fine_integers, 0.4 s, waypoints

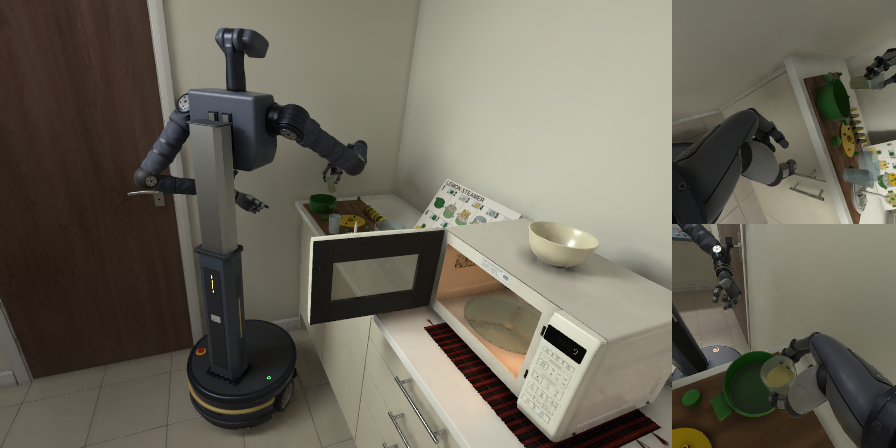R 500 -224 157, -42 4 -91, 8 100 0, 42, tips 15 18 124, 24 75 125, 6 75 125, -10 43 56, -22 42 50. L 240 8 61, -1 -98 -18, -84 -9 53, 10, tips 15 -30 124, 15 -64 125, 6 -44 74, -10 -40 66, -22 -39 59. Base. Camera -1109 -837 701, 86 30 -41, 36 -93 6
50024,-22379,15692,-1074,-27042,-266,4238,1480,1783,12419,2369,7506,12548,592,7537,12493,-1034,4310,5554,-2206,4184,5046,24042,838,6131,15847,-8780,7111,957,1498,-2951,12426,1530,-6425,12543,582,-4392,7400,-988,-3997,6599,-2169,-3920,5932,0,0,0

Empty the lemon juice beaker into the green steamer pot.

53611,-21062,14332,-1107,-27923,-136,2795,1800,5250,11315,2179,5630,12133,549,5661,11895,-1056,4339,5545,-2136,4098,5091,24001,829,6142,15839,-8785,7111,959,1481,-2880,12503,1506,-6421,12462,568,-4382,7398,-997,-3998,6526,-2130,-3845,5933,1,-3,0
